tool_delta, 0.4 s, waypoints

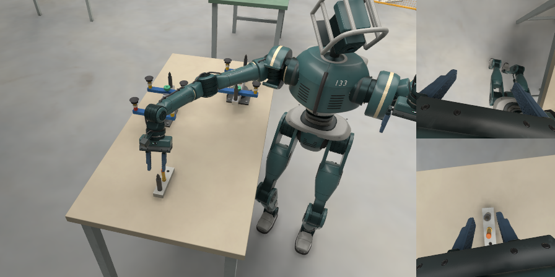R -185 917 855, -4 94 -34, -100 0 10, 42. L 632 722 823, 0 100 0, -88 0 48, 110. Base. Camera 1065, 0 67 74, 100 -1 0

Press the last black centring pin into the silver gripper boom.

R499500508500501500500 L500500500 B499500500
